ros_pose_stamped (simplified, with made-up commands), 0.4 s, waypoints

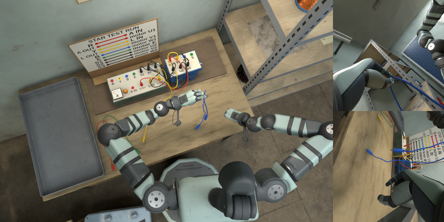R 409 -186 964, 26 -22 -94, 50 86 -6, 17, tips 12 19 104, 12 60 105, 5 36 63, -8 34 56. L 467 -34 1154, 20 -91 -37, -8 36 -93, 0, tips 12 -35 104, 14 -41 105, 6 -38 53, -8 -37 47. Base. Camera 147 166 2268, 24 -2 -97, -10 -100 0
right_pose: {position: {x: 0.4088, y: -0.1862, z: 0.9641}, orientation: {x: 0.253, y: 0.952, z: -0.075, w: 0.158}}
right_gripper: {position: 0.0172}
right_thumb: {thumb_x: 0.0125, thumb_y: 0.0186, thumb_z: 0.1041}
right_index: {index_x: 0.0123, index_y: 0.0604, index_z: 0.1053}
right_middle: {middle_x: 0.0054, middle_y: 0.0365, middle_z: 0.0626}
right_ring: {ring_x: -0.0082, ring_y: 0.0338, ring_z: 0.0557}
left_pose: {position: {x: 0.4674, y: -0.0343, z: 1.1541}, orientation: {x: -0.090, y: 0.823, z: -0.557, w: 0.063}}
left_gripper: {position: 0.0000}
left_thumb: {thumb_x: 0.0116, thumb_y: -0.0349, thumb_z: 0.1044}
left_index: {index_x: 0.0142, index_y: -0.0413, index_z: 0.1050}
left_middle: {middle_x: 0.0055, middle_y: -0.0376, middle_z: 0.0532}
left_ring: {ring_x: -0.0082, ring_y: -0.0366, ring_z: 0.0473}
base: {forward: 0.0000, left: 0.0000, turn_left: 0.000}

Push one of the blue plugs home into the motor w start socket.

right_pose: {position: {x: 0.4273, y: -0.1462, z: 0.9599}, orientation: {x: 0.104, y: 0.949, z: -0.029, w: 0.297}}
right_gripper: {position: 0.0175}
right_thumb: {thumb_x: 0.0126, thumb_y: 0.0187, thumb_z: 0.1041}
right_index: {index_x: 0.0121, index_y: 0.0605, index_z: 0.1052}
right_middle: {middle_x: 0.0054, middle_y: 0.0365, middle_z: 0.0630}
right_ring: {ring_x: -0.0082, ring_y: 0.0336, ring_z: 0.0562}
left_pose: {position: {x: 0.5143, y: -0.0723, z: 1.1146}, orientation: {x: -0.091, y: 0.823, z: -0.557, w: 0.065}}
left_thumb: {thumb_x: 0.0140, thumb_y: -0.0508, thumb_z: 0.0982}
left_index: {index_x: 0.0170, index_y: -0.0277, index_z: 0.0993}
left_middle: {middle_x: 0.0056, middle_y: -0.0376, middle_z: 0.0531}
